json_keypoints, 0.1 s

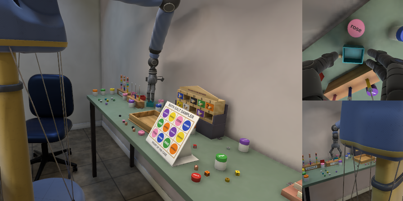R 727 -280 64, 0 0 -100, -79 -61 0, 75, tips 0 -49 177, 15 48 178, -15 48 178. Base. Camera -339 -1343 442, 68 68 -26, 72 -70 4
{"arm": {"points": [726.4, -279.6, 183.9, 764.2, -250.7, 64.0, 689.3, -308.7, 63.8], "thumb": [0.0, -49.2, 176.7], "index": [15.2, 47.5, 177.9], "middle": [-15.2, 48.4, 178.2]}, "base": [0.0, 0.0, 0.000]}

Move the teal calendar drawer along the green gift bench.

{"arm": {"points": [725.7, -281.3, 171.8, 763.6, -252.3, 51.9, 688.5, -310.4, 51.7], "thumb": [0.0, -49.4, 176.7], "index": [15.2, 47.8, 177.9], "middle": [-15.2, 48.1, 178.2]}, "base": [0.0, -0.1, -0.001]}
